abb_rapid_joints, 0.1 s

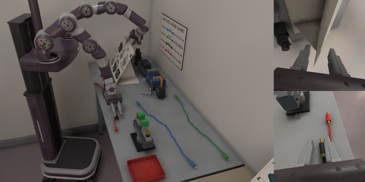R joints -16 56 73 37 93 -52 163, 457 -258 37, 32 -73 -61, -92 -40 -2, 27. L joints 9 60 10 56 148 -86 -82, 475 375 267, -53 46 -71, -85 -22 49, 45. Torso joints 890. Base. Camera 632 -1367 897, -5 85 -53, 100 6 2
T_ROB_R: MoveAbsJ [-16.0,55.6,72.7,37.3,93.1,-52.0,163.2], vmax, fine, tool0;
T_ROB_R: g_MoveTo 27.0;
T_ROB_L: MoveAbsJ [8.9,60.4,9.9,56.3,147.7,-86.3,-81.8], vmax, fine, tool0;
T_ROB_L: g_MoveTo 45.0;
Set_torso [889.7];
Set_base [0.0,0.0,0.0];

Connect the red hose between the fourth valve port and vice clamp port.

T_ROB_R: MoveAbsJ [-15.6,59.6,71.2,34.9,92.2,-51.7,163.6], vmax, fine, tool0;
T_ROB_L: MoveAbsJ [8.9,59.4,12.0,58.8,147.7,-83.1,-79.8], vmax, fine, tool0;
